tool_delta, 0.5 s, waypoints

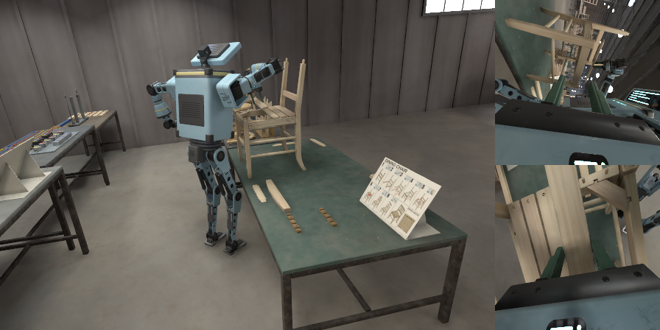R 48 401 2315, 21 91 -35, -97 15 -18, 51. L -505 572 2500, 99 0 -15, 0 -100 0, 44. Base. Camera 1517, -3 36 93, 100 8 0

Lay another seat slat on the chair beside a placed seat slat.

R451483541500499500490 L500500501 B500500500
